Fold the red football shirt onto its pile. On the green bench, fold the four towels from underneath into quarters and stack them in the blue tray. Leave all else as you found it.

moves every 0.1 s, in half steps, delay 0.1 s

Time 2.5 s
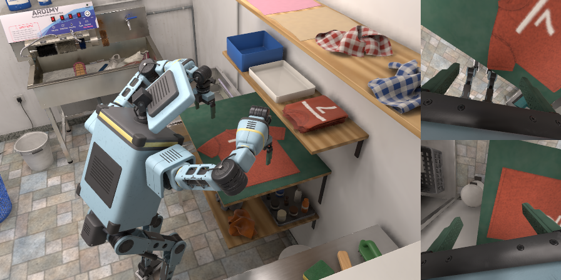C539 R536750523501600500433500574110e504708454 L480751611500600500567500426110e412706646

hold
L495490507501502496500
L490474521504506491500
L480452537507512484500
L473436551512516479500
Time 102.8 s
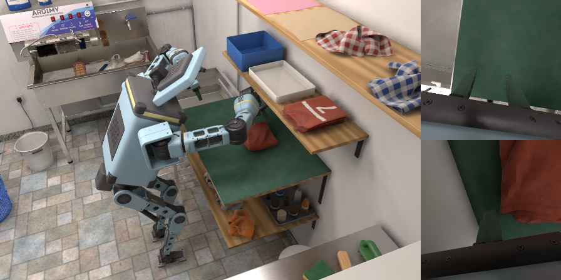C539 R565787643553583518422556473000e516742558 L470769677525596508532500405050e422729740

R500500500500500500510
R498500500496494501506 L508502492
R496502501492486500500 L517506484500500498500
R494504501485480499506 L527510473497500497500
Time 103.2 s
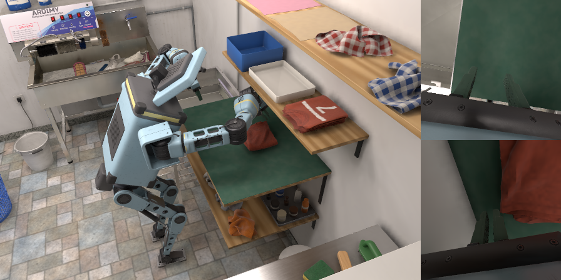C539 R565787643553583518422556472003e516742559 L470769676525597508532500405050e423729740

R494504499482474500512 L536512467497502497503
R492502500480470500500 L539512465497502497500
R492504500480470500505 L539512465497500495500
R492504502480472500500 L539512465497500495500
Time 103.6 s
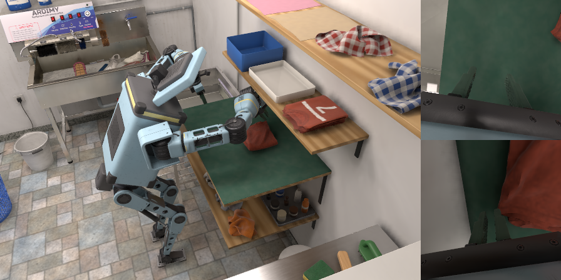C539 R563787643550585517429551451014e516741559 L477771670527596507531498405053e432729736

R492504502480472500506 L539512465497502495503
R492502500480470500500 L539512465
R492502500480470500505 L539512465499502494500
R492502500480472500500 L539514463497502495500e535502474
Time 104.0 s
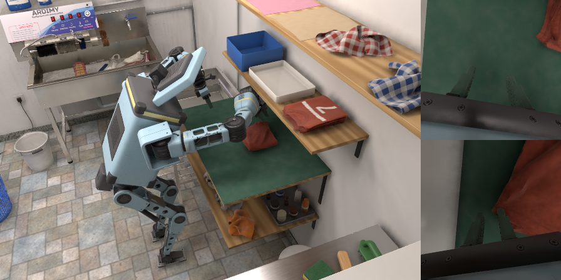C539 R562788643546588514442542430025e515740561 L486774662530595505531495405056e441730730

R492504500480472500506e496488511 L539512465497502495500e533502474
R492504500480472500500 L539510465497502495500e533502472
R492502502480472500505 L539512465497502495504
R492504500480472500500 L537512465
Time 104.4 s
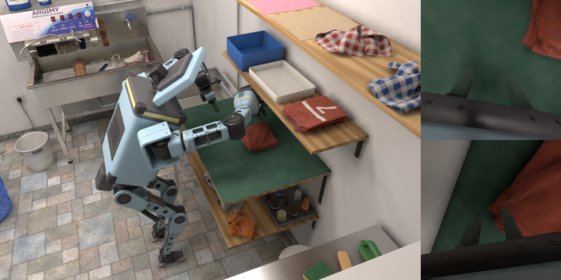C539 R560789643543590510460529413036e515738564 L494777654534594502529492405056e449731724

R494502499480470500506 L537512465497500497500
R494504499480470500500 L539512463497500495500
R492502500480472500505 L539512465497502495500
R492502500482472500500 L539512465499502494500
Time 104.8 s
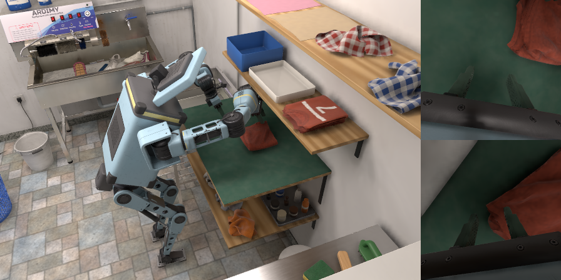C539 R558790643541591506480515403047e514737566 L503780646537593501528490405060e456733718

R492502502482472500506 L539512465499502494504
R492504500480470500500 L539512463497502495500
R494504499480470500505 L539512465497502495503e522506470
R494502499480472500500 L539512465497502495500e520502471
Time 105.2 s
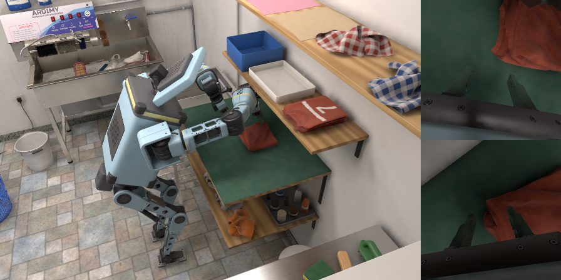C539 R557790643540592501502500400058e513737569 L511782638540592499527487404064e462735711

R494502499480474500503 L537512465
R494502501484478500500 L531510473497500497500
R496500501490482500500 L522506481
R498500500494490499500 L510502490
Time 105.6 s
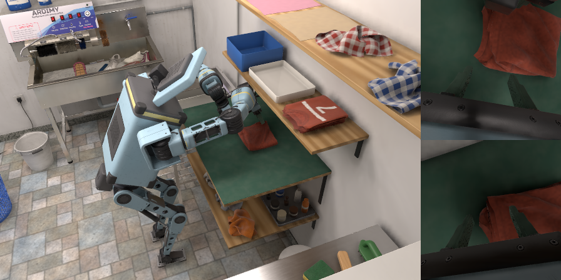C539 R555791643540591496521486403066e512736571 L519785631543590497525485404066e466736704

hold
R500500500 L500500500
hold
hold
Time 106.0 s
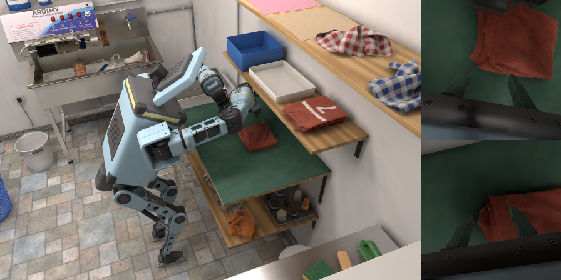C539 R555791643541591495526483405066e512736572 L520785630543590496525484405066e467737703

hold
R498504500501500504500e499494504
R498508500500500508500e497496507
R496512501499500513500e498508509
R494518499497500515500
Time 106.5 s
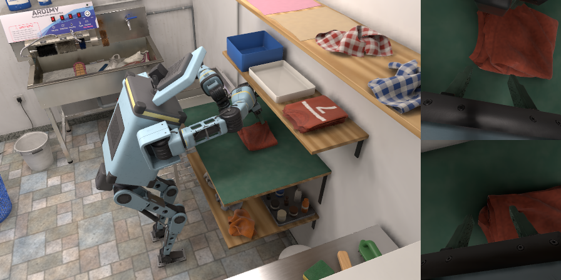C539 R555792643537593495526484405066e512735572 L520785630543590496525484405066e467736703

R494516501497498515500
R494514501498498517500
R496516499497500515500
R498516500497500513500
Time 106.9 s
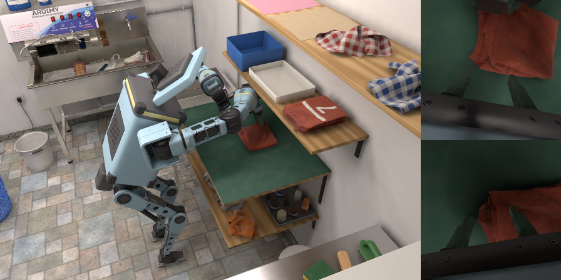C539 R554795643526596494529486405066e511739575 L520785630543590497525484405066e467737703

R498518500497500513500
R498516500497500513500
R500512500496500509500
R500508500497500507500
